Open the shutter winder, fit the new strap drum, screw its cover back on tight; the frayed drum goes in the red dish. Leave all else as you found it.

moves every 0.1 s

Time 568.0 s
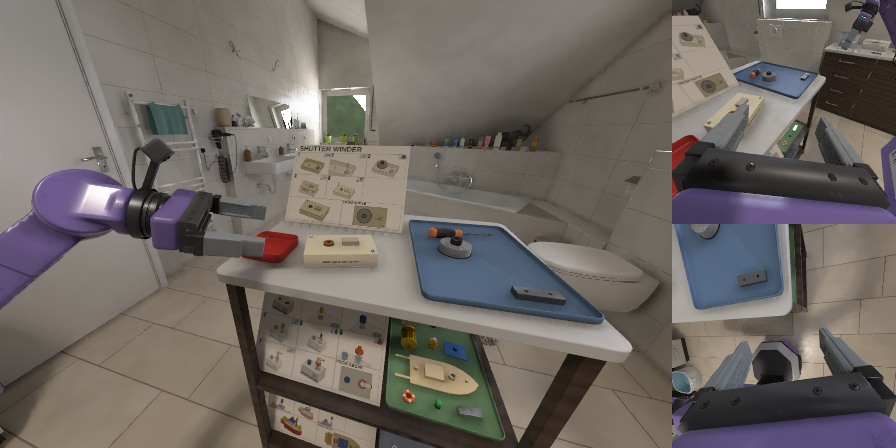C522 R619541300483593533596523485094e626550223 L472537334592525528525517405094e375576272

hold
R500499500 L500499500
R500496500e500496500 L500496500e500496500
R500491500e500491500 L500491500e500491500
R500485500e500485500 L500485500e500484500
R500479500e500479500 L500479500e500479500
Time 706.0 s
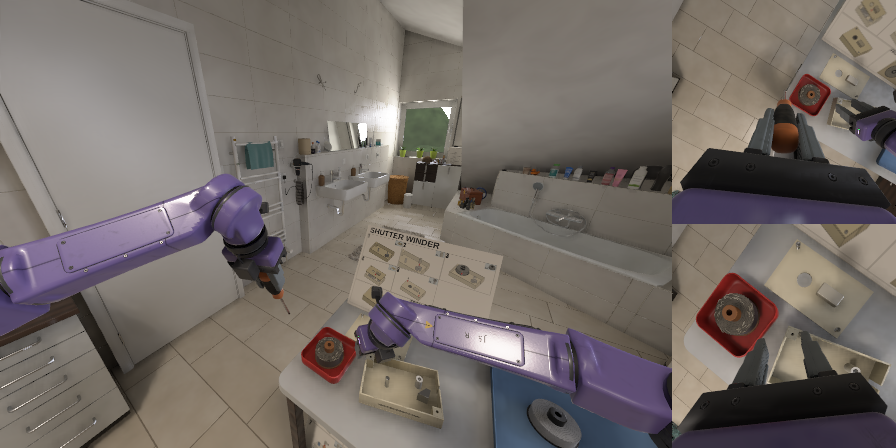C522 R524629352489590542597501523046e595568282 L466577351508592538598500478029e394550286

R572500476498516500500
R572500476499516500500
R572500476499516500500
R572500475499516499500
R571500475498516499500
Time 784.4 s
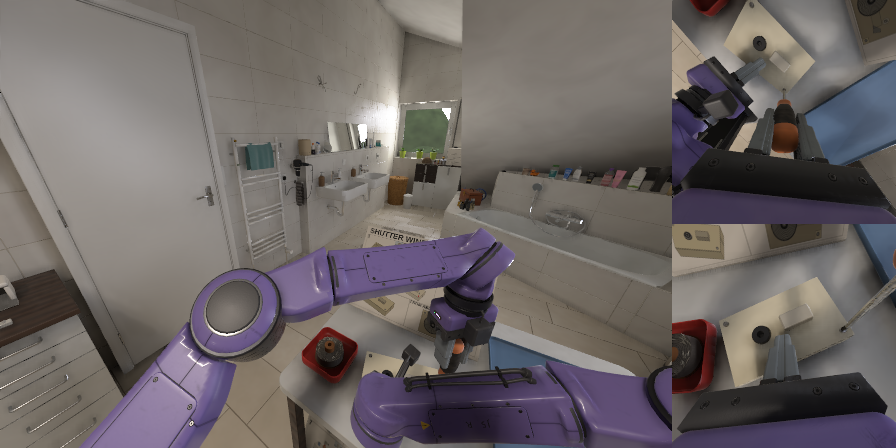C522 R536637335535573559586501448000e594569284 L555600326501600500597499523028e474552303

L501504504500580501500
L500504504500579500500
L500504504500579500500
L500504502501579500500
L502504502501580501500
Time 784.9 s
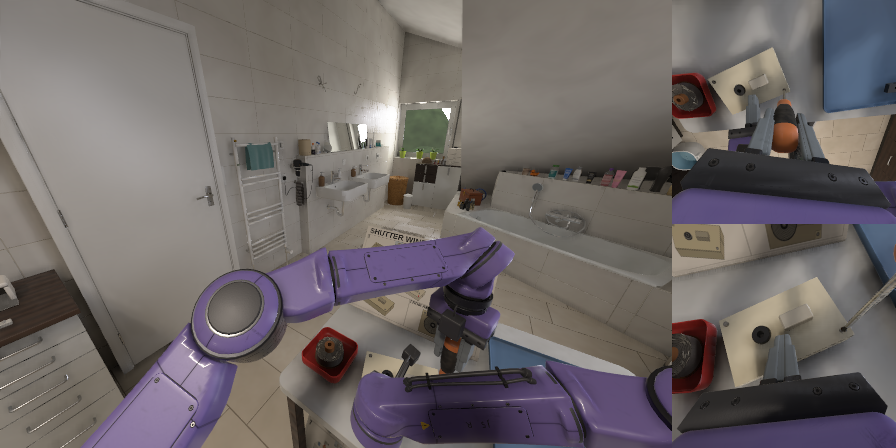C522 R536637335535573559586501448000e594569284 L555600326501600500556499417028e474552303

L502504502501580501500
L502504504500580501500
L500504504500580500500
L500504503500580500500
L501504503500580500500
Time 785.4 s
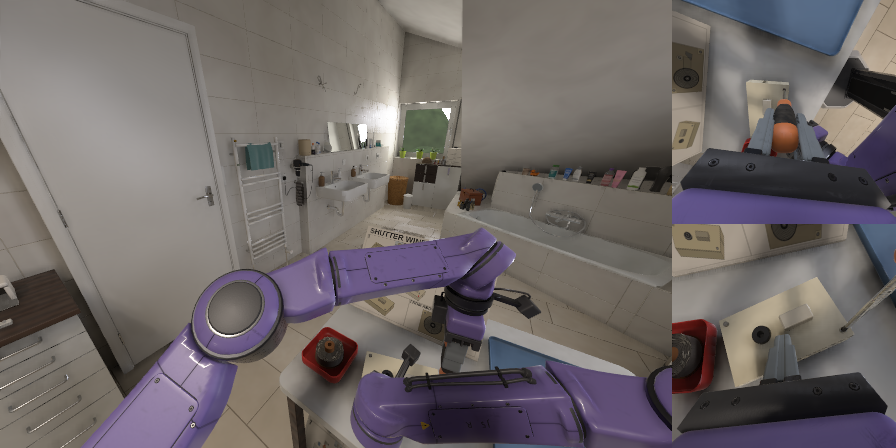C522 R536637335535573559586501448000e594569284 L555600326501600500461500408028e474552303

L502504503500579501500
L502504503500579501500
L501504503500579500500
L501504502500580500500
L500504502500576500500
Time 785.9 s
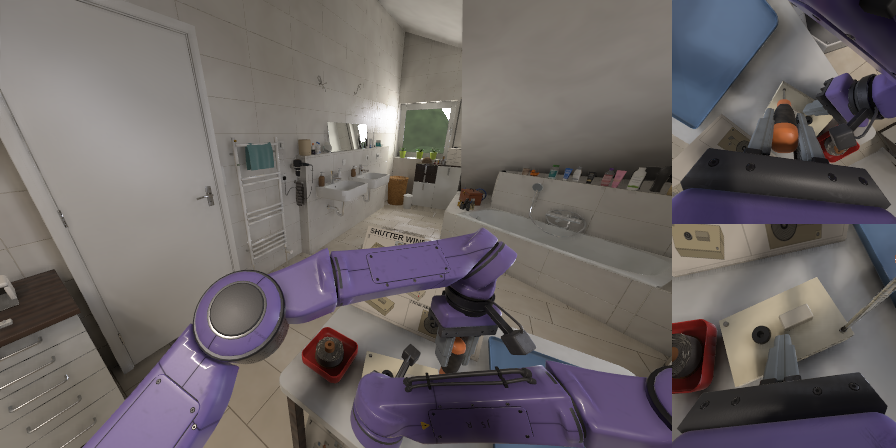C522 R537637335535573559586501448000e594569284 L555600326500600500400500504028e475552303

L500504503500556500500
hold
hold
hold
hold
hold
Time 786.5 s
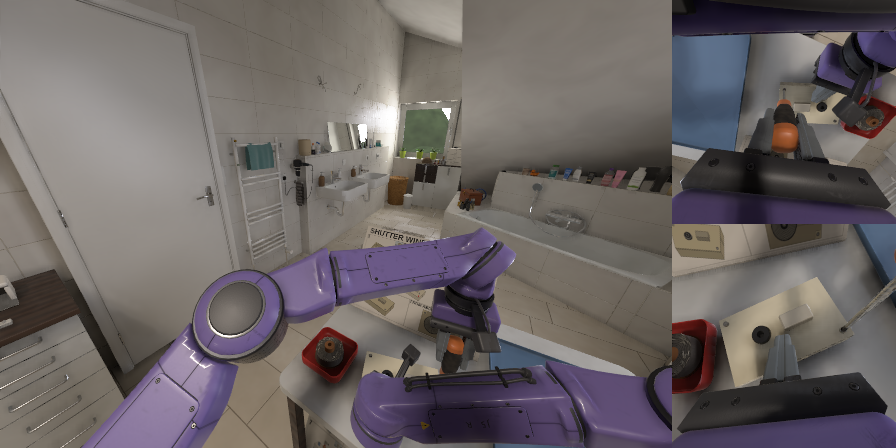C522 R536637335535573559586501448000e594569284 L555600326501600500408501540028e475552303

L502500502501496501500
L502497502501488501500
L502496502501467501500
L501496504500445500500
L499499502500429499500e500496500
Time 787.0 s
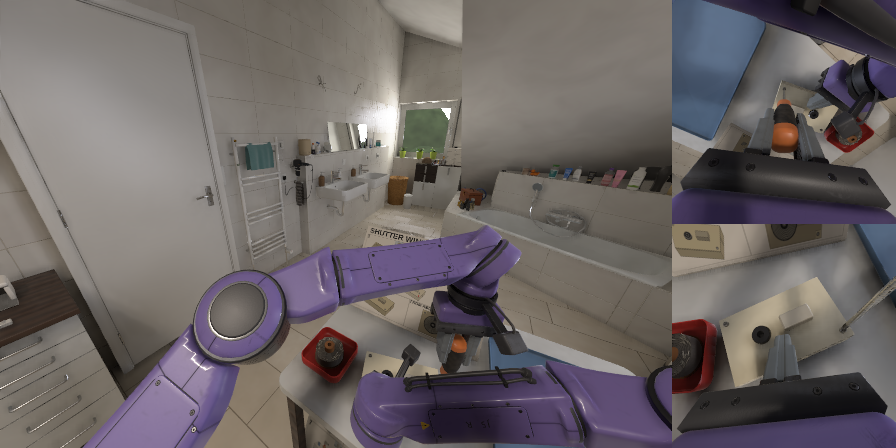C522 R536637335535573559586501448000e594568284 L555599326500600501400500502028e476552302

L500501502500423499500
L501501503500421500500
L501501503500421500500
L501501503500420500500
L499501502500420499500
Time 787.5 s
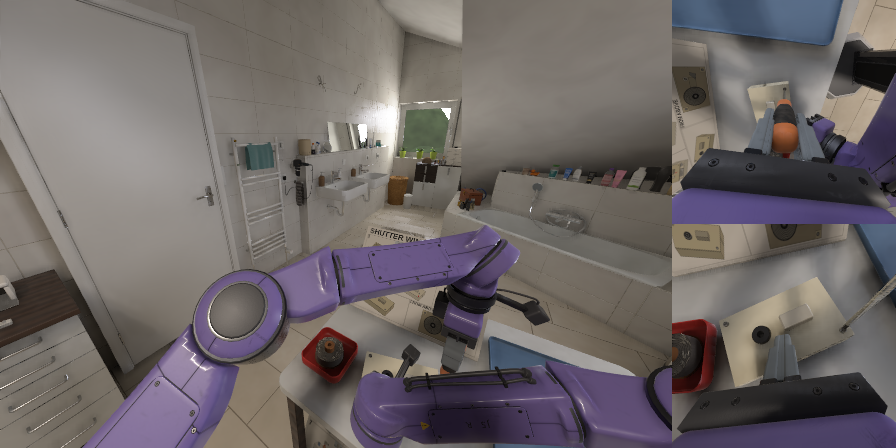C522 R536637335535573559586501448000e594569284 L555599326500600501453500412028e476551302

L499501502500420499500
L499501502500420499500
L500501504499420500500
L500501503499420500500
L500501503499420500500
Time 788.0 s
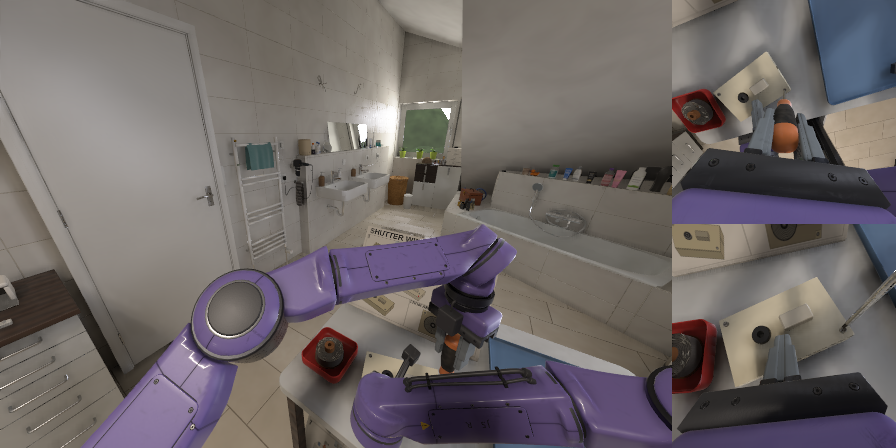C522 R536637335535573559586501448000e594569284 L555599326500600500559500420028e475551302

L500501501500420500500
L502501502500420501500
L502501502500420501500e502498496
L501501501500420500500
L500501502500420500500
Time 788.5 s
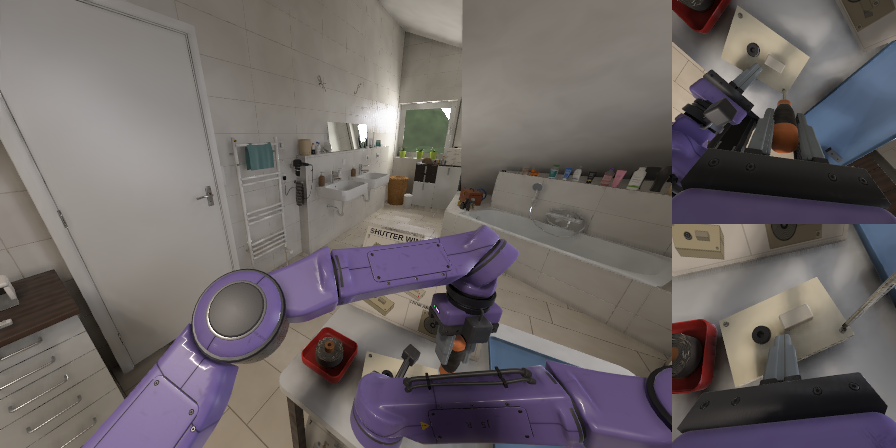C522 R536637335534573559586501448000e594569284 L555599326500600501598500519028e475551302

L500501501500420500500
L500501503499422500500
L501502501500431500500
L501502501500443500500
L500505501500463500500
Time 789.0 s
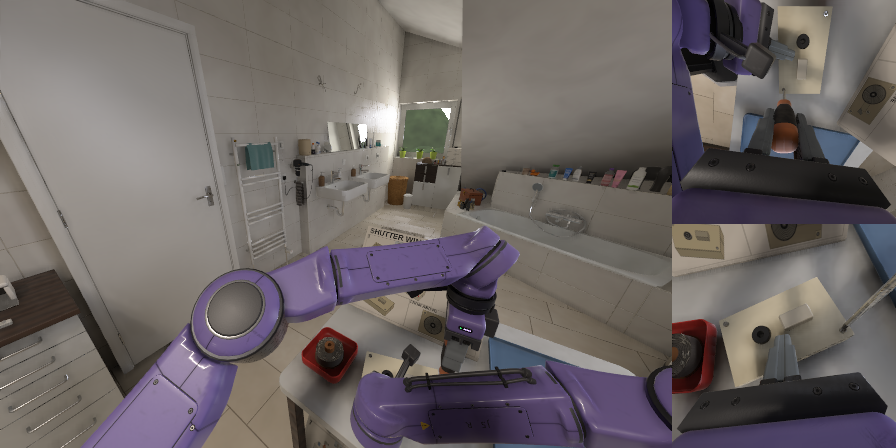C522 R536637335535573559586501448000e594569284 L555599326500600501539499592028e475551302

L500507503499485500500
L500507503499518500500
L500505503500547500500
L501503504500567500500
L501503504500576500500
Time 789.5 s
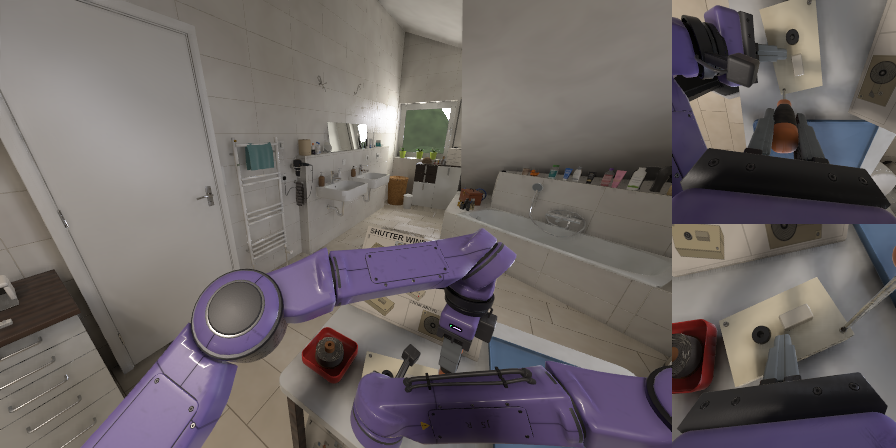C522 R536637335535573559586501448000e594569284 L555600326500600500572500569028e475552303

L501504504500579500500
L501504502501580500500
L501503502501580500500
L501503502501579500500
L501503504500579500500
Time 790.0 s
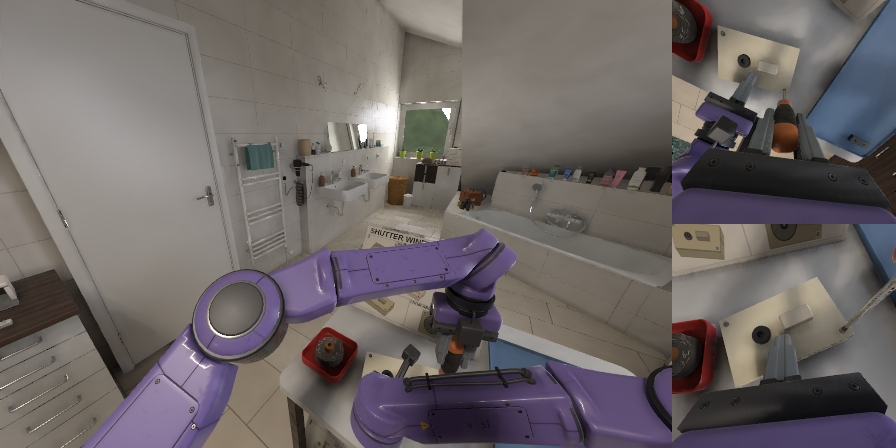C522 R536637335535573559586501448000e594569284 L555600326500600500594500467028e475552303

L501503504500579500500
L501503503500580500500
L501503503500580500500
L501503503500580500500
L501504503500579500500
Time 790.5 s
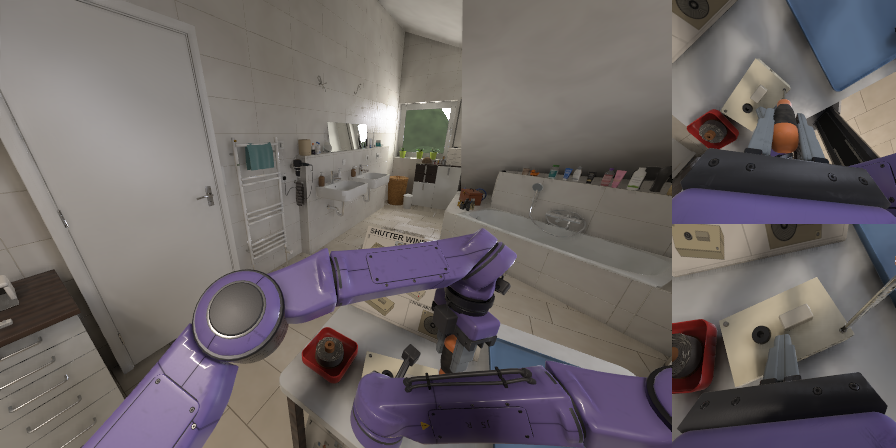C522 R536637335535573559586501448000e594569284 L555600326500600500513500401028e475552303

L501504503500579500500
L501504503500580500500
L501504503500580500500
L501503503500580500500
L501503503500579500500
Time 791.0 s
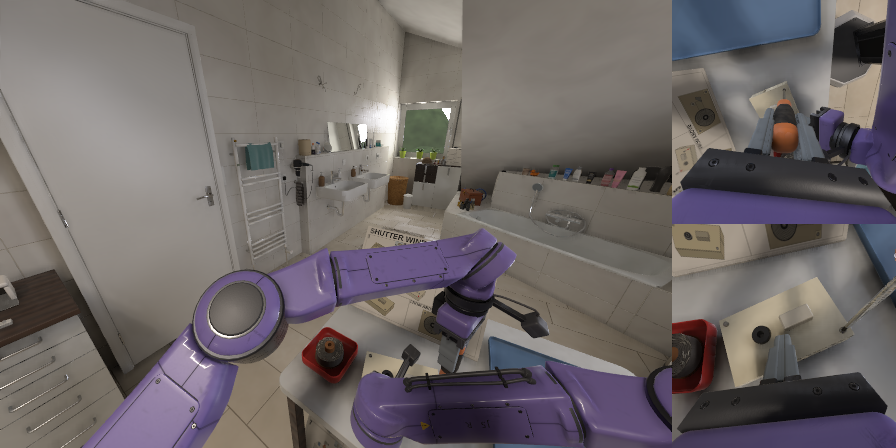C522 R536637335535573559586501448000e594569284 L555601326500600500418500443028e475552303

L501504503500579500500
L501504503500580500500
L500503501501576500500
L500503502501555500500
L502503501501531501500
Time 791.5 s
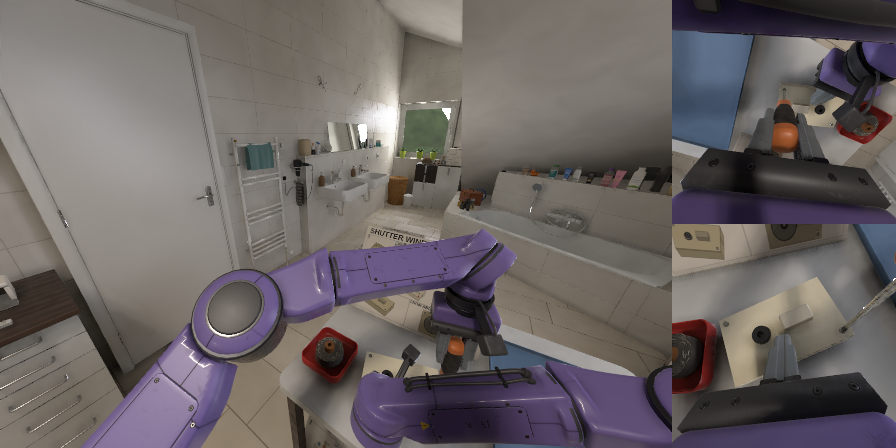C522 R536637335535573559586501448000e594569284 L555601326501600500407501537028e474552303

L502503503500512501500
hold
hold
hold
L500500503500496500500
L500497503500487500500
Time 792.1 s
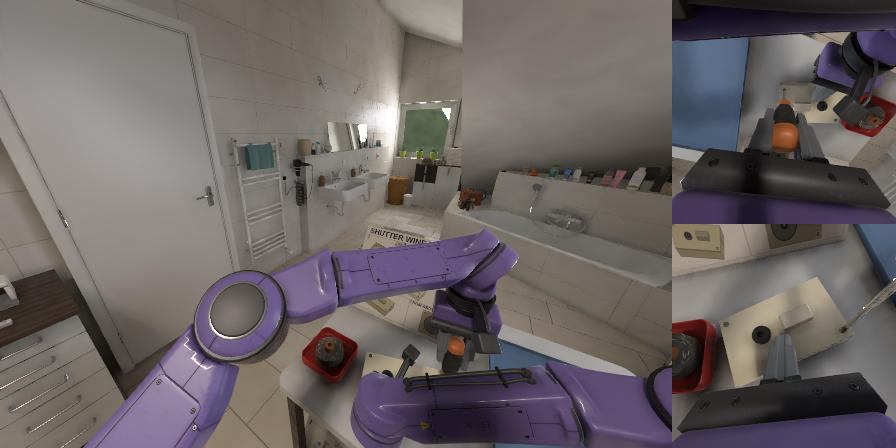C522 R536637335535573559586501448000e594569284 L555601326500600500409500542028e475552303

L501496503500466500500
L501496503500445500500
L501499502500430500500e501497497
L501501502500423500500
L501501502500421500500
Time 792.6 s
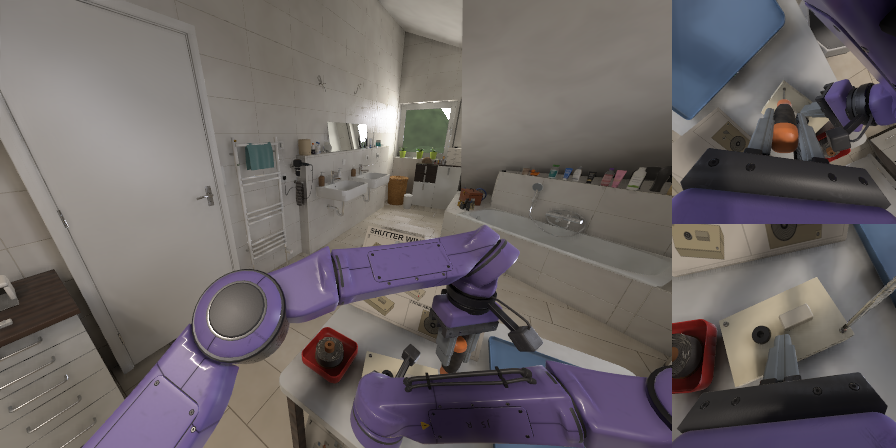C522 R536637335535573559586501448000e594569284 L555599326500600500402500483028e475551302

L501501502500420500500
L501501503500420500500
L500501503500420500500
L500501503500420500500
L500501502500420500500
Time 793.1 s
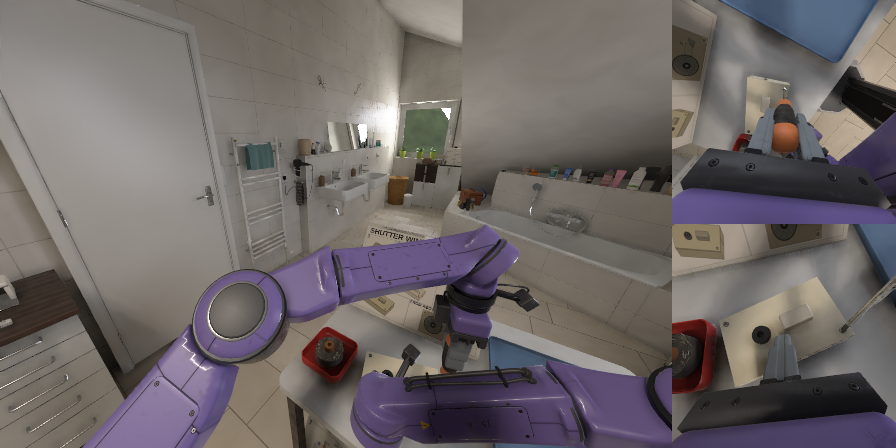C522 R536637335535573559586501448000e594568284 L555599326500600500484500401028e476551302

L500501502500420500500
L500501502500420500500
L500501502500421500500
L500501502500421500500
L500501502500420500500
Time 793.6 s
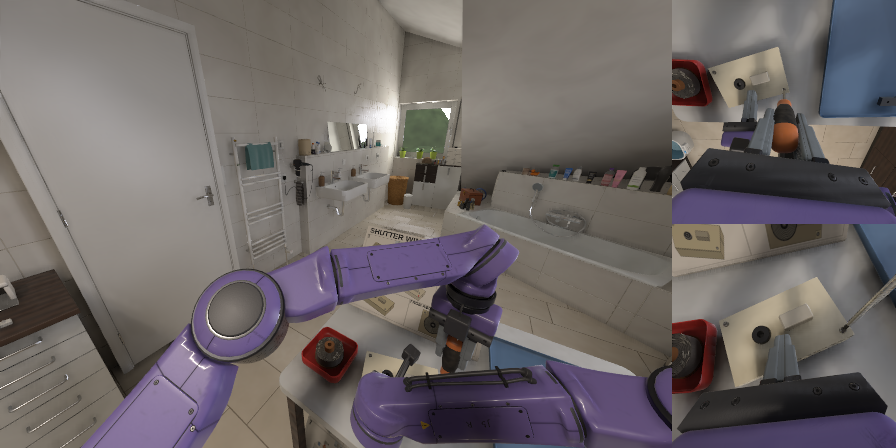C522 R536637335535573559586501448000e594568284 L555599326500600500581500442028e475551302

L500501502500420500500
L500501501500420500500e500497499
L500501501500420500500
L500501501500420500500
L501501501500422500500
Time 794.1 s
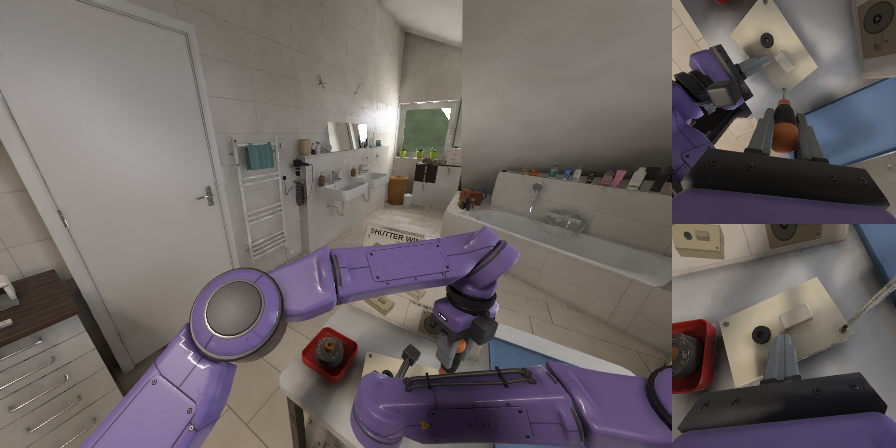C522 R536637335535573559586501448000e594569284 L555599326500600501588500548028e475551302

L501501503499430500500
L501502503499443500500
L500505503499463500500
L500507501500485500500
L500507502500518500500
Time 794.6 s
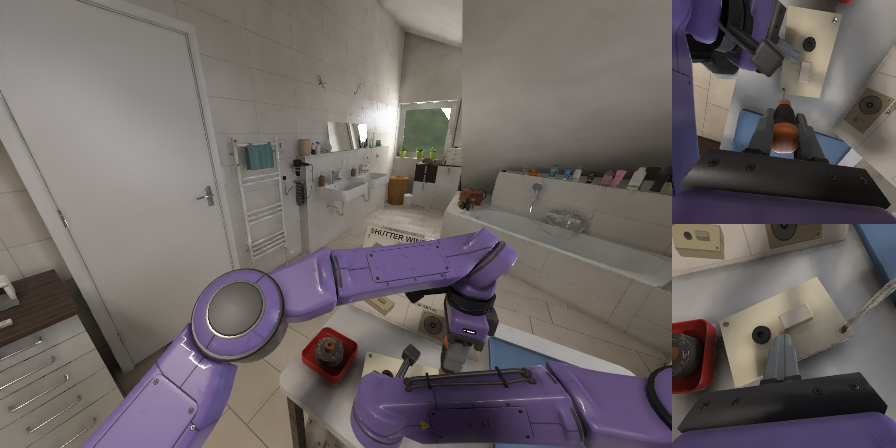C522 R536637335535573559586501448000e594568284 L555600326500600500533500594028e475551302

L500505502500547500500
L500503503500567500500
L502503503500576501500
L502503503500578501500
L502503503500579501500
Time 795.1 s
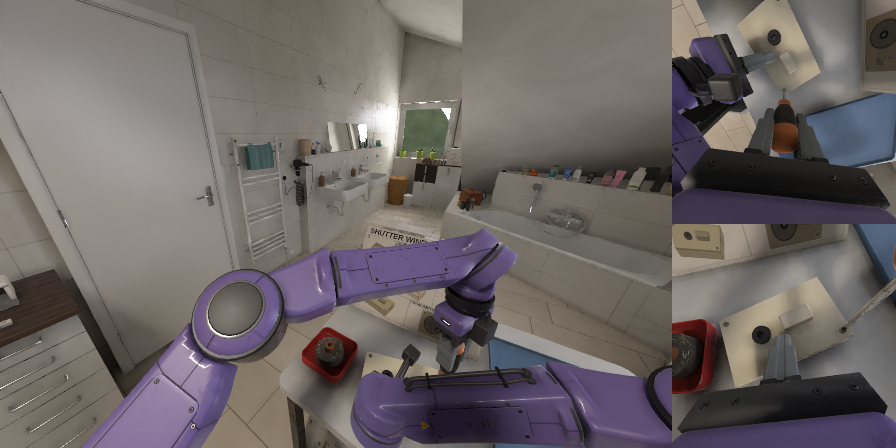C522 R536637335535573559586501448000e594569284 L555601326500600500591500541028e475552303

L501503503500579500500
L501503504499580500500
L501503504499580500500
L501503502500580500500
L501503502500579500500
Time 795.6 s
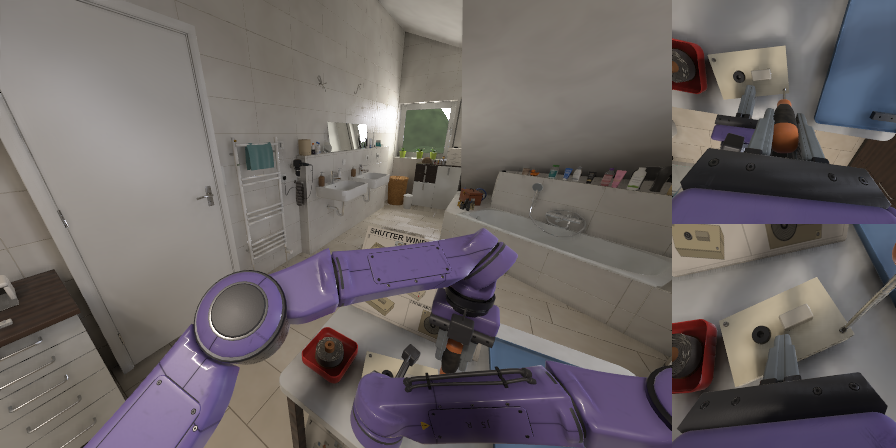C522 R536637335535573559586501448000e594569284 L555601326500600500578500437028e475552303

L501503502500579500500
L501503504499579500500
L501503503499579500500
L501503502500580500500
L501503502500580500500
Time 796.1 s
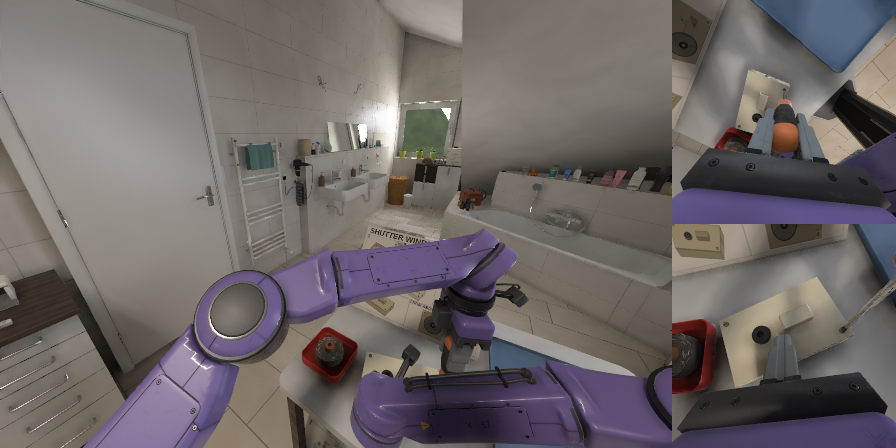C522 R536637335535573559586501448000e594569284 L555601326500600500480500402028e475552303

L501503502500580500500
L501503503499579500500
L500503502500579500500
L500503502500579500500
L500503502500579500500
